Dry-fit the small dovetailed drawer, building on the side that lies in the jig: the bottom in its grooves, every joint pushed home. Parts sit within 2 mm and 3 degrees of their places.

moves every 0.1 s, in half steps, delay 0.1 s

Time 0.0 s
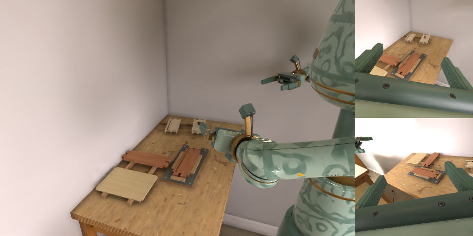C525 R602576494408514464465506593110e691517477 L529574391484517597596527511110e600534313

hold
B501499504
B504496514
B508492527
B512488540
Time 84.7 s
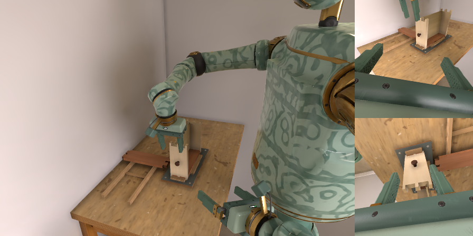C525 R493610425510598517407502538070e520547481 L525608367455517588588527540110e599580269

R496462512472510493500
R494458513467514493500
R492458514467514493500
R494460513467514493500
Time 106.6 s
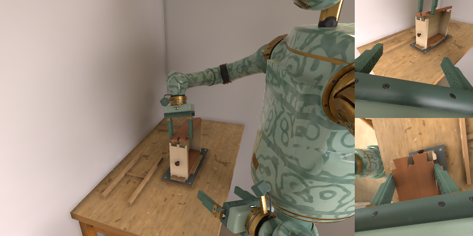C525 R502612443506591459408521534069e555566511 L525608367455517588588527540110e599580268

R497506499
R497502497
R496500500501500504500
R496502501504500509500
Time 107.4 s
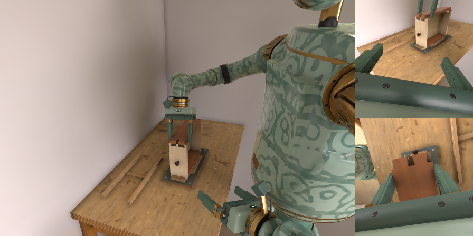C525 R500614443494594466407507535069e555566511 L525608367455517588588527540110e599580268

R502504499505500513500
R504502499
R504502499
hold
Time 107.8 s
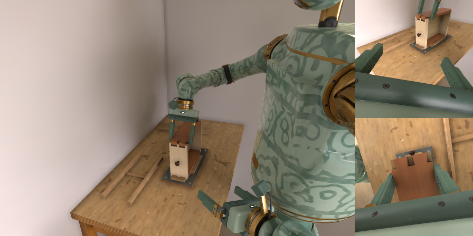C525 R501615443486594469406498535069e558567512 L525608367455517588588527540110e599580268

hold
R501498502498500501500
hold
R501498502496500501500
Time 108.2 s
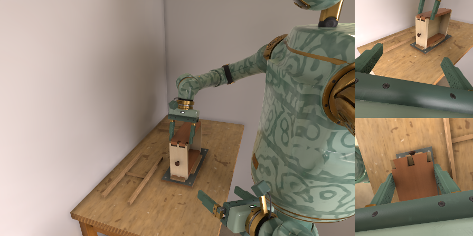C525 R501615443486594468406498535069e559567512 L525608367455517588588527540110e599580268

R500498500496500501500
R499500496
R498502494
R499504496500500500500
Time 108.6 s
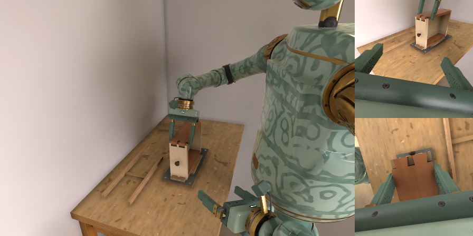C525 R501615443486593467406498535069e559567513 L525608367455517588588527540110e599580268

R499506498502500499500
R500508500504500499500
R501508502
R501506502
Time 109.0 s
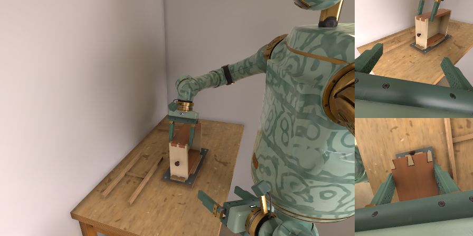C525 R500617443487594469406499535069e558567512 L525608367455517588588527540110e599580268

R501504502500500500500
hold
hold
R500506500500500500527
hold
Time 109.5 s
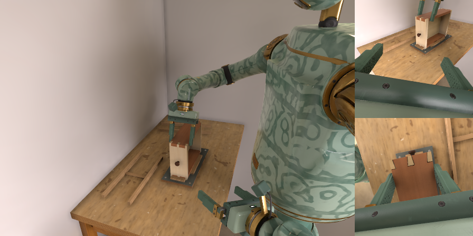C525 R501617443487594469406499535074e558568512 L525608367455517588588527540110e599580268

hold
hold
R500494500
R500490500
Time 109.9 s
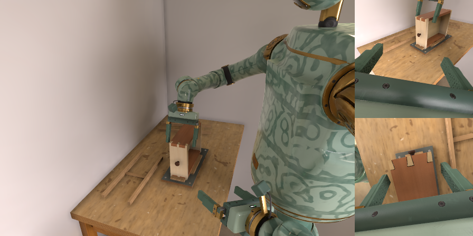C525 R501617443487594469406499535096e558568512 L525608367455517588588527540110e599580268

R500480500
R500466500
R500460500
R502466499
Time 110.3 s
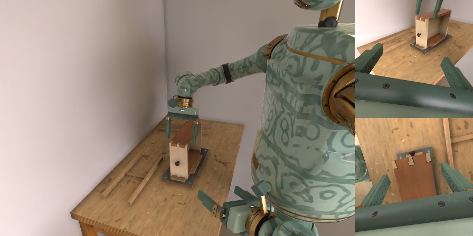C525 R500612443487594469406499535096e557566512 L525608367455517588588527540110e599580268

R502480499
R501492502
hold
hold
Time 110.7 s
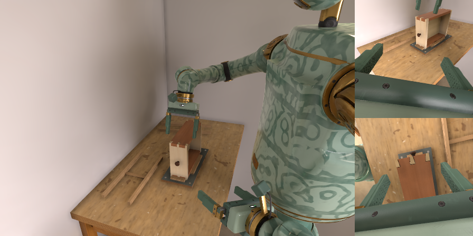C525 R501608443487594469406499535096e557564513 L525608367455517588588527540110e599580268

hold
R505498513500500500460
R511496530500500500460
R521496550500500500460
R527496567500500500460
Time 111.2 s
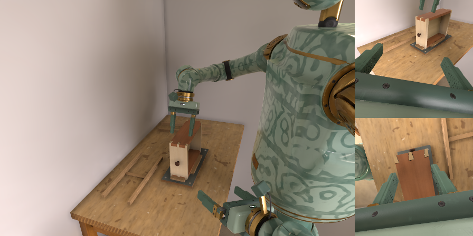C525 R502608446487594469406499535056e559562515 L525608367455517588588527540110e599580268

R528500575500500500460
R528504575500500500460
R525508561500500500467
R518512547
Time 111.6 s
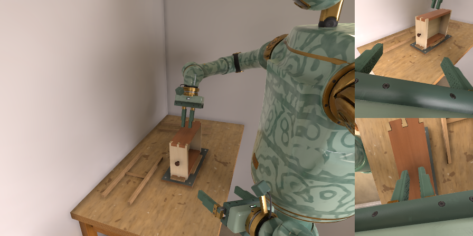C525 R508608464487594469406498535016e576552523 L525608367455517588588527540110e599580268

R511514528
R505514513
R502514506
R501514502
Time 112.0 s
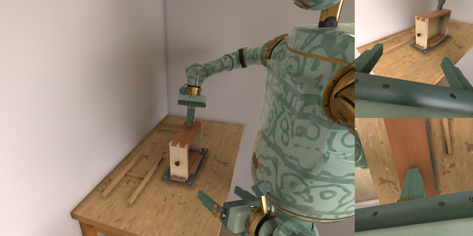C525 R510611469487594469406498535000e579551524 L525608367455517588588527540110e599580268

R502510499
R502508499
hold
hold
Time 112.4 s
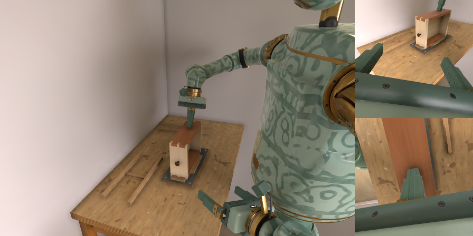C525 R511612469486594469406498535000e579551524 L525608366455517588588527540110e599580268

R501502497499500498540
R503490497500500500540
R508472493500500500540
R511450489500500500540
R515432484500500500540
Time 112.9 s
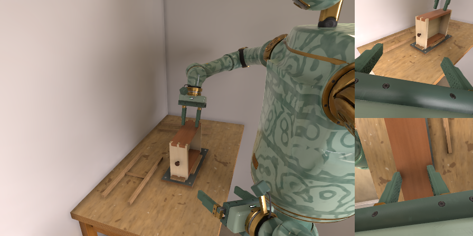C525 R512608468487594469406498535063e579549525 L525608367455517588588527540110e599580268

R519422478500500500518
R519426478
R518436480
R513450484
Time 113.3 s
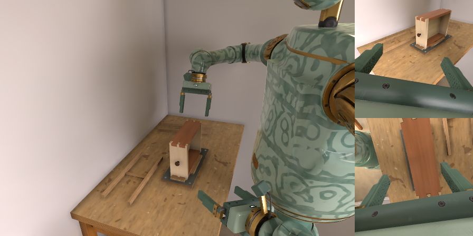C525 R516592464486594469406498535096e580544525 L525608367455517588588527540110e599580268

R511466489
R505484496
R502496499
hold
